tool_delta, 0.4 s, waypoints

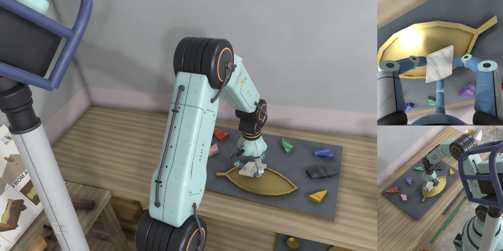R 106 854 810, 0 100 1, -26 0 97, 53, tips 0 -36 140, 30 17 139, -29 17 140. Base. Camera 900, -8 62 78, 99 13 0

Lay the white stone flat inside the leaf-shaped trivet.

R501499508499501500485t500506498i494495498m505497499 B500500500
